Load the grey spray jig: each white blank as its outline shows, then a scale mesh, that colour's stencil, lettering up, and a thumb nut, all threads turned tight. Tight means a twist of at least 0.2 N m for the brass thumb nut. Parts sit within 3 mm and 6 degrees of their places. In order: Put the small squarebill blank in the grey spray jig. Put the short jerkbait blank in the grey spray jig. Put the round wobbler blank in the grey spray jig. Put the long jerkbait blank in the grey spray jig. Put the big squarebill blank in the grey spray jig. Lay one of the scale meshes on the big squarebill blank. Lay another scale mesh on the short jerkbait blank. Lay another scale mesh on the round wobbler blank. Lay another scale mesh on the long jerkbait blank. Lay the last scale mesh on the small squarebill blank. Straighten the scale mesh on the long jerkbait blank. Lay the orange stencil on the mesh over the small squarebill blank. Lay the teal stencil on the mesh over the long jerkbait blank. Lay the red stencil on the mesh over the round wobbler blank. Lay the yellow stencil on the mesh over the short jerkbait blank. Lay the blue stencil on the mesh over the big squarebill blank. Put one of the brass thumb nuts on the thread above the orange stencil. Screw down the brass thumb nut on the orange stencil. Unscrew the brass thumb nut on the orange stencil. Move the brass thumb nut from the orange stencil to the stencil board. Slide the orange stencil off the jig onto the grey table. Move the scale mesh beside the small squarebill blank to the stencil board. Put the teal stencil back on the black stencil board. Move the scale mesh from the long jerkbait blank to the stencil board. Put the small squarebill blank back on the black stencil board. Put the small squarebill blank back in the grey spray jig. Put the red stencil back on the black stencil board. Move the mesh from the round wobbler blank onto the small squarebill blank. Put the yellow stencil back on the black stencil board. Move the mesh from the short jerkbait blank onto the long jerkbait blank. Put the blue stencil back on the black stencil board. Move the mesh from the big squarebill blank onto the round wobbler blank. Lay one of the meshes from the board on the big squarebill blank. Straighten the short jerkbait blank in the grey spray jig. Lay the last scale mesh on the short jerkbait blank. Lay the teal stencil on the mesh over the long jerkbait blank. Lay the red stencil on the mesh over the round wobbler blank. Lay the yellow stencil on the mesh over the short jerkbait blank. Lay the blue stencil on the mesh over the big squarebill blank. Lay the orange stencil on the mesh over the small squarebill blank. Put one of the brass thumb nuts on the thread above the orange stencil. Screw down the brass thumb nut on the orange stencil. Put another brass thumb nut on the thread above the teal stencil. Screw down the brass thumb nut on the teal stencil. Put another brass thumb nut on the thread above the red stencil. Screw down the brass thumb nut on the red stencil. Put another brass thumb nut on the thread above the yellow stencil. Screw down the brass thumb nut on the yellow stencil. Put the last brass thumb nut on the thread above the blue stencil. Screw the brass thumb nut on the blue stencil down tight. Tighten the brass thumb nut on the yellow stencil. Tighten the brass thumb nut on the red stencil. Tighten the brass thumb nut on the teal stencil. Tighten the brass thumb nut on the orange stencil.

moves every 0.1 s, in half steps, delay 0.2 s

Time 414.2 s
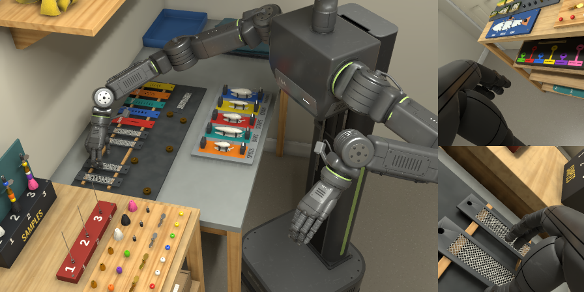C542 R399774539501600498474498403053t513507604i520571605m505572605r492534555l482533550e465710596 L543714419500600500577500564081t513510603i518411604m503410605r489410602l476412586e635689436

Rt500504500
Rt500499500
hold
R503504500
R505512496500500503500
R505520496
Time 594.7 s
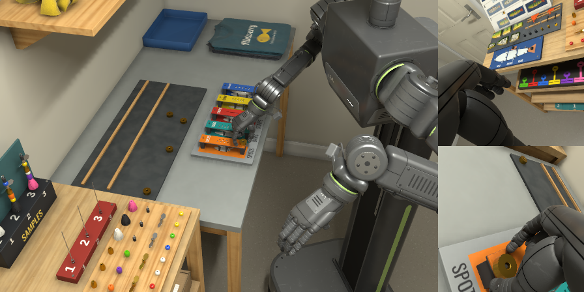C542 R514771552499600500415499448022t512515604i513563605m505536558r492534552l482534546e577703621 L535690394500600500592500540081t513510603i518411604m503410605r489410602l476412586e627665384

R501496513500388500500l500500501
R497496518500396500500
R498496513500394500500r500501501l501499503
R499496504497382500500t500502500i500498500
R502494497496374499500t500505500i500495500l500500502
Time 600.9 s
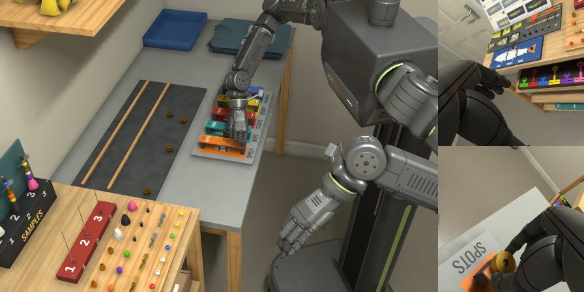C542 R514771553501600500499500400011t513522604i513555605m506536562r491534555l482533550e548685625 L534690394500600500592500540081t513510603i518411604m503410605r489410602l476412586e627665384

R502500501502538501500i503481493m500500497r500500498l501500498
R502498501500542500500i502481493m500500497r500500498
R502498501500544500500r500500498l500500498
R502498501499544502500m500500497r500500498l500500498
R502498501499546502500
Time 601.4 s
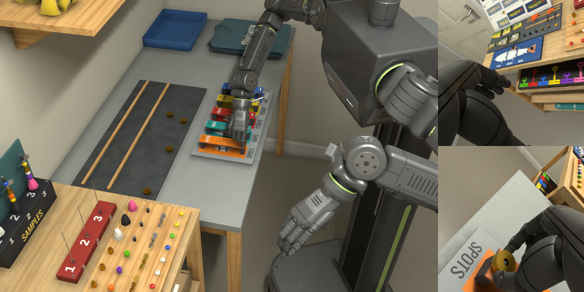C542 R514771554500600501473501404009t512523604i513554605m506536557r492534552l483533547e550683627 L535690394500600500592500540081t513510603i518411604m503410605r489410602l476412586e627665384

R502500501499546502500t504520494m500500497r500500498l500500498
R502498501500546500500
R499498502500546500500m500501498r500500498l500501498
R499498502500546500500
R500500503499546502500
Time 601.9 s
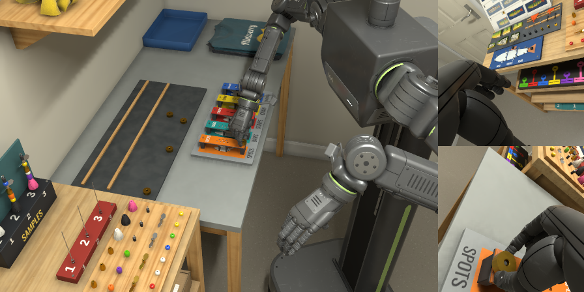C542 R514771553501600500443501418010t511523604i513554605m506537554r492534549l482533544e557687628 L535690394500600500592500540081t513510603i518411604m503410605r489410602l476412586e627665384

R500500503500546503500t506520493i503482494r500501499l500501499e548536493
R500500503502546501500
R500498503502544501500
R500498503500540500500
R502500501500532500500t506520493r499501499
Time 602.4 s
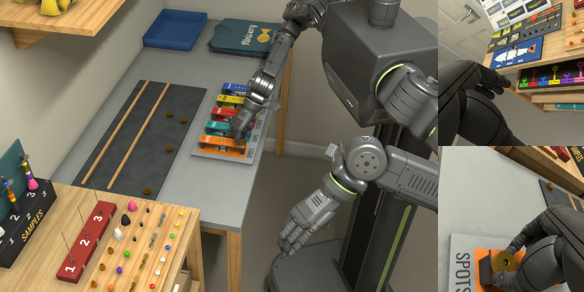C542 R514771554500600500419500441010t511524604i513554605m506537553r492535548l482535543e567694626 L535690394500600500592500540081t513510603i518411604m503410605r489410602l476412586e627665384

R502500501500522500500
hold
hold
hold
R502498501500506500500
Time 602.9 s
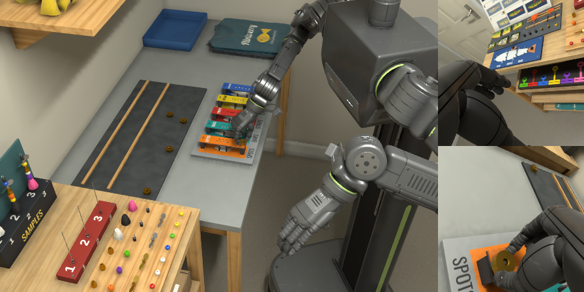C542 R514771554500600500411500454010t511524604i513554605m506537553r491535547l482535543e572699624 L535690394500600500592500540081t513510603i518411604m503410605r489410602l476412586e627665384

R502498501500514500500
R502500501500522500500t508520493r500501500
R502500501500528500500
R502500501500532500500
R502498501500532500500
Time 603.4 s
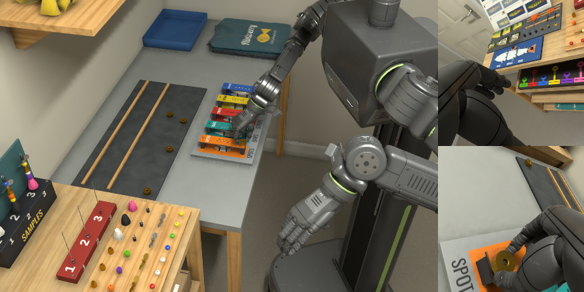C542 R514771554501600500407500464010t512524604i513554605m506537553r491536547l482535543e575702622 L535690394500600500592500540081t513510603i518411604m503410605r489410602l476412586e627665384

R502498501502530501500
R502500501502524501500
R502500501500516500500
hold
hold
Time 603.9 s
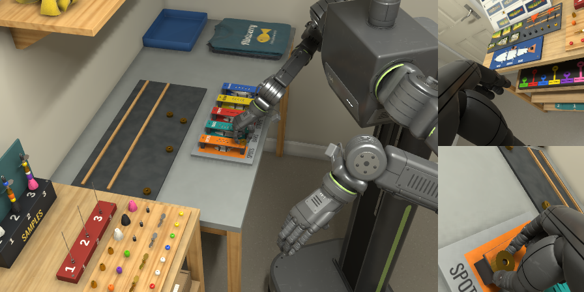C542 R514771554500600500402500483010t512524604i513554605m506537553r491536547l482535543e581708617 L535690394500600500592500540081t513510603i518411604m503410605r489410602l476412586e627665384

hold
R502500501500508500500
R502500501500514500500
R502500501500524500500
R502500501500528500500
R502500501500532500500
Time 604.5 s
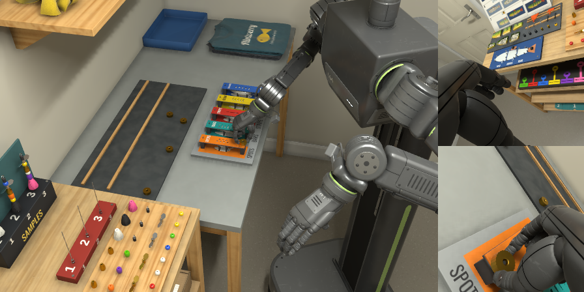C542 R514771554500600500401500488010t511524604i513554605m506537553r491536547l482535543e583710614 L535690394500600500592500540081t513510603i518411604m503410605r489410602l476412586e627665384

R502498501502534501500t509520493
R502498501502530501500
R502500501500524500500
R502500501500516500500
hold
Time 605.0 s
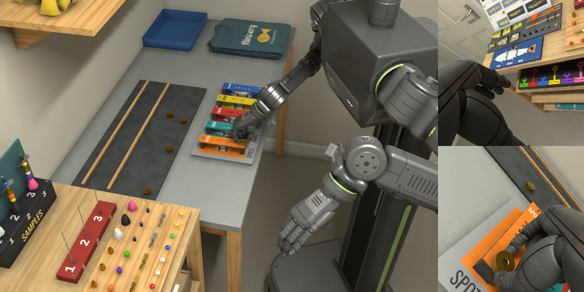C542 R514771554500600500401500510010t511524604i513554605m506537553r491536547l482535543e588717607 L535690394500600500592500540081t513510603i518411604m503410605r489410602l476412586e627665384

Rt510520493
hold
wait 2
R500500503500508500500t511520493
R500500503500514500500
R500500503500520500500
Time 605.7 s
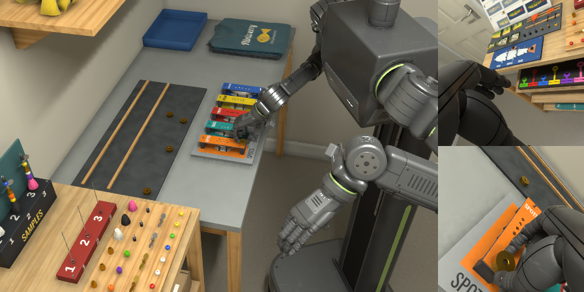C542 R514771554500600500401500515010t511524604i513555605m506537553r491536547l482535543e589718605 L535690394500600500592500540081t513510603i518411604m503410605r489410602l476412586e627665384

R500500500500526500500
R500500500500526500500
R501498498499522502500e517520460
hold
Rt510520493i503484494
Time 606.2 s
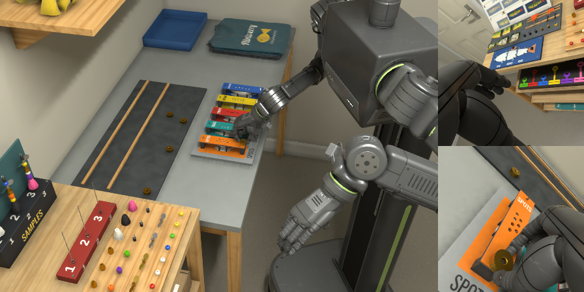C542 R514771555500600500405500530009t513524604i513553605m506537553r491536547l482535543e592721599 L535690394500600500592500540081t513510603i518411604m503410605r489410602l476412586e627665384

R498500496500502500500
hold
hold
R500500500
hold
hold
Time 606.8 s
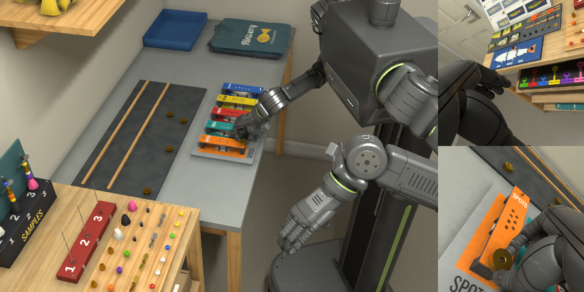C542 R514771555500600500406500534009t513524604i513553605m506537553r491536547l482535543e593722598 L535690394500600500592500540081t513510603i518411604m503410605r489410602l476412586e627665384

hold
R498500493t508517494i502486495e504504491
R496498492497500500500t503507498i500494498e507508483
Rt500499500i500501500
hold
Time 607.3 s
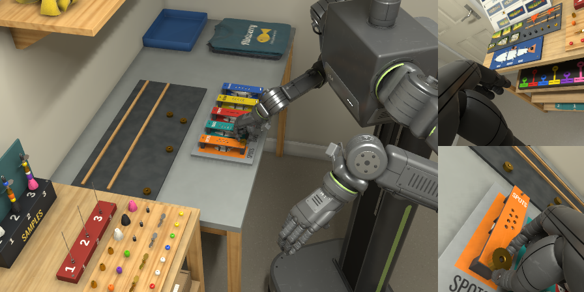C542 R514771555500600500406500534009t513524604i513554605m506537553r491536547l482535543e594722597 L535690394500600500592500540081t513510603i518411604m503410605r489410602l476412586e627665384

Rt502499500i501501500
Rt502499500i500501500
Rt502497500i500504500
Rt501493500i500509500m500499504r500500503l501498502
Rt501492500i500508500m500499506l500499504
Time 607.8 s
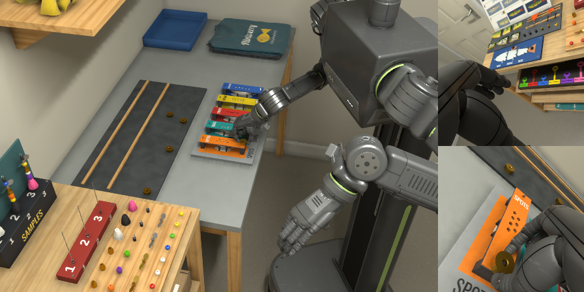C542 R514770554500600499406500534015t513520604i513557605m506537553r491536547l482535543e594723596 L535690394500600500592500540081t513510603i518411604m503410605r489410602l476412586e627665384

Rt500495500i500505500m499500507r500498506
Rt499499500m499500505r500499503l500500502
Rm500500504r500500503l500500503
R502502504m500500502r500500502
hold
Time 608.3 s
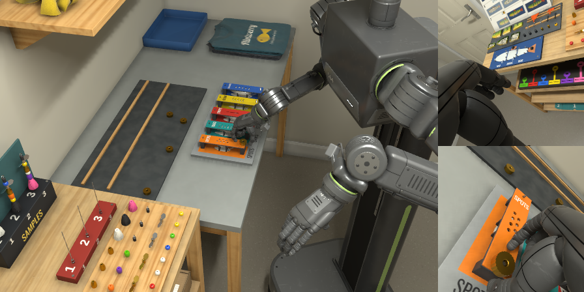C542 R514770554500600499406500534025t513513604i513565605m505536561r492535552l482533547e594723596 L535690394500600500592500540081t513510603i518411604m503410605r489410602l476412586e627665384

hold
Rr500499501l501500501
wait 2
R502498501499500502500t500502500i500498500r500500501l500499501
R502498501499496502500t500509499i500492499m500500499r500500499l500499500
R500498500500476500500t500503500i500497500m500500501r500500501
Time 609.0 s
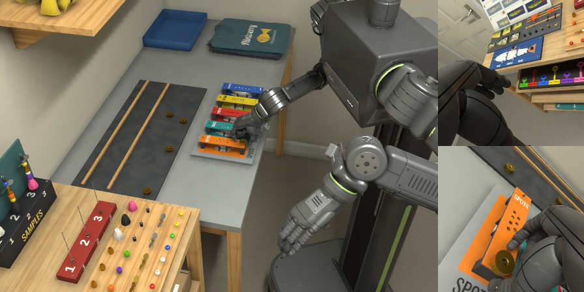C542 R514771554500600499406500534024t513514604i513564605m505536562r492534555l482533550e594722596 L535690394500600500592500540081t513510603i518411604m503410605r489410602l476412586e627665384

R498500499503450500500t500499500i500501500m500500501
R498500499503420500500m500500501r500500501
R498500499500396500500e418404628
R500498500498382499500
R500498500498376499500
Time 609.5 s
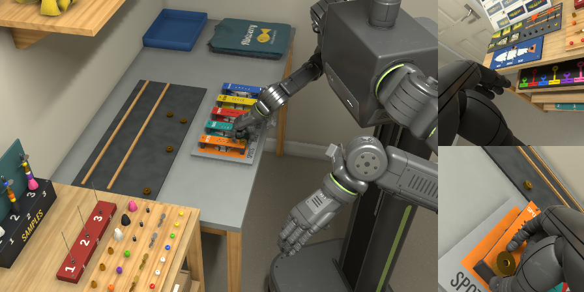C542 R514771553500600501400500493022t513516604i513563605m505536563r492534556l482532550e587714610 L535690394500600500592500540081t513510603i518411604m503410605r489410602l476412586e627665384

R503498500498376499500
R502498501498378499500
R501498506498386499500
R497496510500396500500
R496496512499408502500
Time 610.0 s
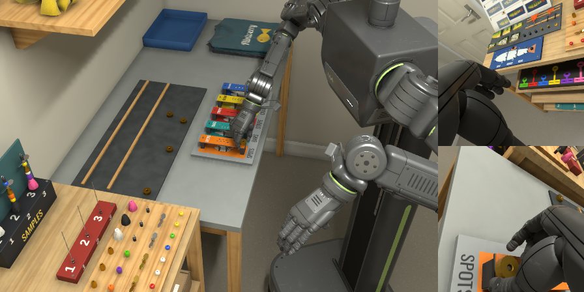C542 R514771552501600501445501417022t513515604i513563605m505536563r492534556l482532550e557688627 L535690394500600500592500540081t513510603i518411604m503410605r489410602l476412586e627665384

R497496508497416500500
R499496502496432499500
R502494497496458499500
hold
R501498498
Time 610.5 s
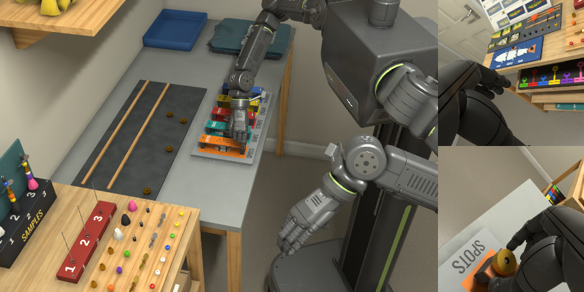C542 R514771554500600500497500400022t513515604i513563605m505536563r492534556l482532550e546683626 L535690394500600500592500540081t513510603i518411604m503410605r489410602l476412586e627665384

R500500500500498500500
hold
hold
R504498501501500498500t500503500i500498500
Rt500508500i500493500
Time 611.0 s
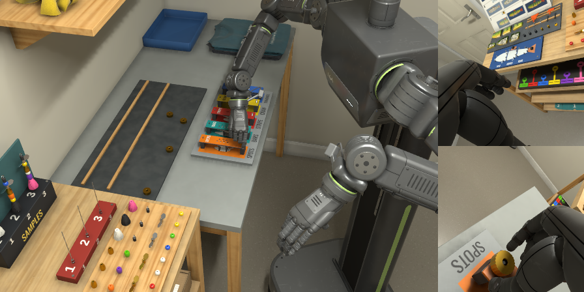C542 R514771553500600500500500400022t513515604i513563605m505536563r492534556l482532550e546684625 L534690394500600500592500540081t513510603i518411604m503410605r489410602l476412586e627665384

R504498501501498498500t500504500i500495500
Rt500507499i500494499m500500499r500500499
Rt500501500i500499500m500501500r500500499
R502500501500502500500t500503500i500497500r500499500
R503500500499508502500t500498500r500500501
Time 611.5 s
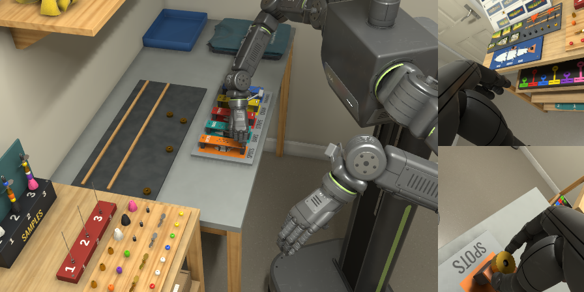C542 R514770553501600500501500400013t513521604i513557605m505536562r492534555l482532550e546684625 L534690394500600500592500540081t513510603i518411604m503410605r489410602l476412586e627665384

R503500500499518502500i500496500l500500501
R502500501500526503500t500505499i500497499m500499500
R502498501502534501500t501514497i501490497m500499498r500500498l500501499
R502498501500538500500t502521494i502483494m500500497l501500498
R502498501500540500500t503520494i503481493m500500497r500500497l501500498
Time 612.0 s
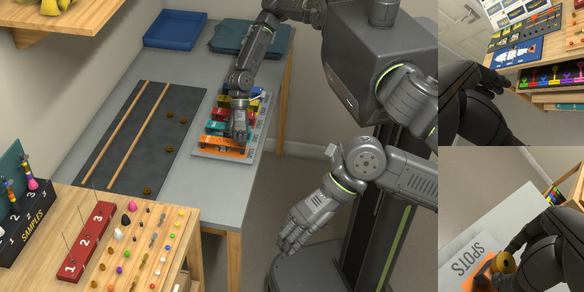C542 R514771553500600501487501401011t512522604i513555605m505536562r492534556l482533550e547683626 L535690394500600500592500540081t513510603i518411604m503410605r489410602l476412586e627665384

R500498500499534502500t504520494m500500497l501500498
R500498500499528502500m500500497r500500498l501500498
R500498500499518502500t506520494r500500498
Rt508520493m500500497r500500498l500500498
hold
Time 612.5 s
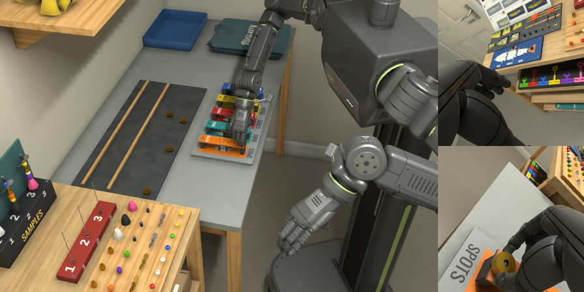C542 R514771553500600500465500406010t509523604i515554605m505537557r492534552l483533547e550682627 L535690394500600500592500540081t513510603i518411604m503410605r489410602l476412586e627665384

R502498501500502500500m500500498r500500498l500500498
Rt509520493m500500498r500500498
hold
hold
R500498500500506500500t510521493i500482493m500501499r500501498l500501499
R500498500500510500500
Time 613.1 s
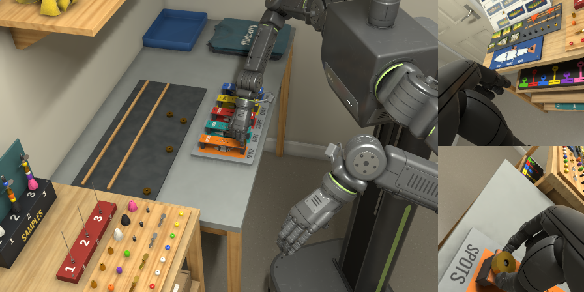C542 R514771553500600500463500407010t509523604i515554605m505537554r492533549l482533544e550682627 L534690394500600500592500540081t513510603i518411604m503410605r489410602l476412586e627665384

R500498500500514500500
R502498501500514500500t511521493i503483494r499501499l500501499
R504498501500512500500
R506498499
hold
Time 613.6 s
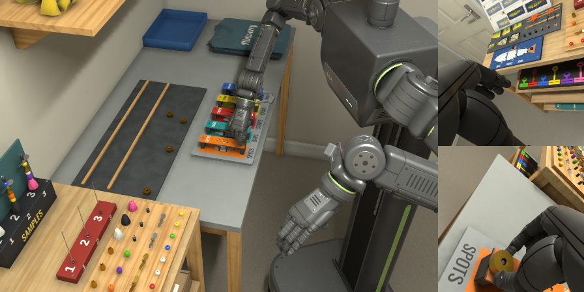C542 R513770554500600500456500410010t511523604i513554605m505538553r491535547l482534543e551683628 L534690394500600500592500540081t513510603i518411604m503410605r489410602l476412586e627665384

Ri502483494r500501500l500501500
hold
hold
R503498500500500500500
hold
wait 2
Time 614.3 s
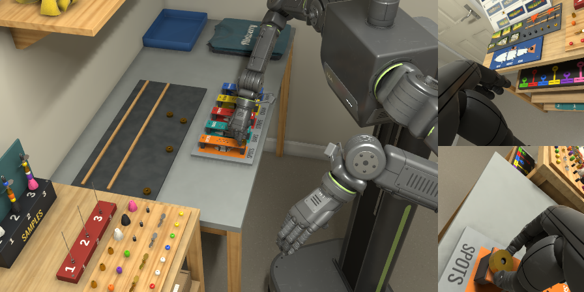C542 R513770554500600500455500411010t512524604i513554605m505538553r491536547l482535543e552683628 L534690394500600500592500540081t513510603i518411604m503410605r489410602l476412586e627665384

R507500498t508519494i503485495
R507500498498500496500t504509498i501493498
Rt500499500i499500500
Rt500499500i499501500
Rt501499500i500502500
R506500499t501499500i500502500
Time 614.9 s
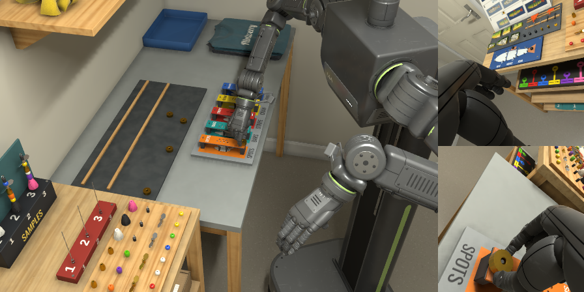C542 R513770554501600499455500410012t511522604i513555605m505538553r491536547l482535543e551683628 L534690394500600500592500540081t513510603i518411604m503410605r489410602l476412586e627665384

Rt501497500i500503500
Rt502492500i500508500m500499504r500500501l501498502
Rm500499506r500498505l500499502
Rt501496500i500505500m500499506r500499504l500499504
Rm500500505l500499503
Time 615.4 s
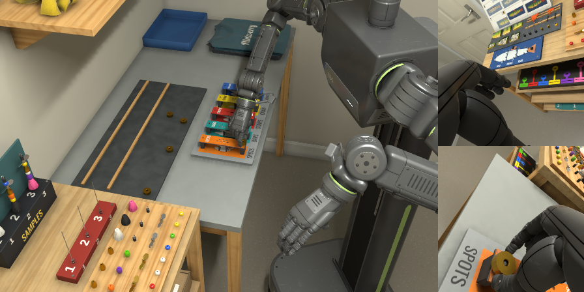C542 R514771553501600499455500411021t512516604i512561605m505537555r491535548l482534544e551683627 L535690394500600500592500540081t513510603i518411604m503410605r489410602l476412586e627665384

Rm500500504r500500502l501498503
R503498500l501499503
Rr500500502
Rr500500502
Rl500500501
